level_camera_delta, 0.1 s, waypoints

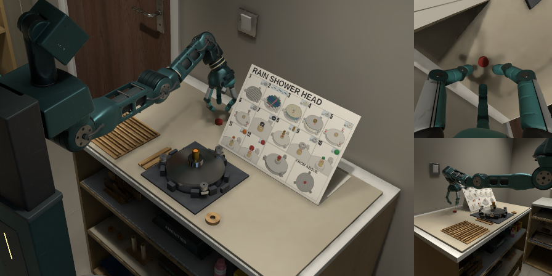R 80 1080 1596, 1 100 0, -90 1 44, 41, tips 0 -29 152, 25 15 152, -25 14 152. Base. Camera 1171, 2 61 79, 100 -3 0

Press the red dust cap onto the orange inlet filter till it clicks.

R498515502500501501501t500500500i500500500m500500500 B500500500
